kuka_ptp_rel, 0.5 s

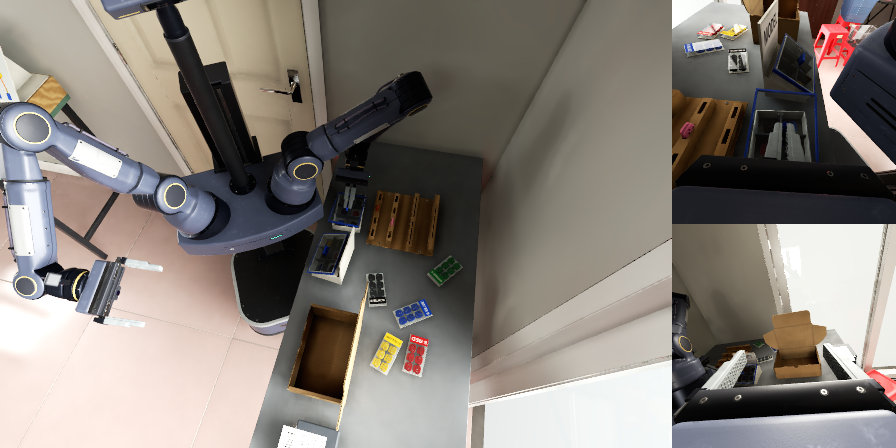R joints 38 4 3 117 62 83 56, 385 -220 393, 39 91 -16, 90 -41 -12, 110. L joints 85 44 -34 131 59 70 -29, 105 324 72, 69 -41 -60, -51 -86 0, 5. Torso joints 574. Base. Camera 757 121 1131, -48 11 -87, 29 95 -4

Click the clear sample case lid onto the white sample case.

L: PTP_REL {A1 -3.24, A2 -5.88, A3 -2.59, A4 5.13, A5 4.24, A6 -7.30, A7 0.31}
L: GRIP(0.1)
